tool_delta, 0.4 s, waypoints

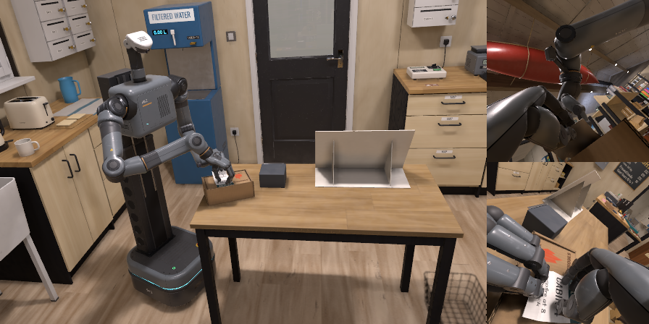R -159 823 1508, -2 100 0, 99 2 -12, 24, tips 16 27 123, 25 67 124, 6 67 124, -14 67 121. L -183 808 1569, 25 34 -90, -8 94 33, 0, tips 17 -42 123, 24 -53 124, 6 -53 125, -13 -47 119. Base. Camera 1725, -4 44 90, 100 8 0

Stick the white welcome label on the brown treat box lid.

R499500509500500500501t500499501m500500500r500500500 L499499500500500500500t504479491i499515493m500509495r500501500 B500500500
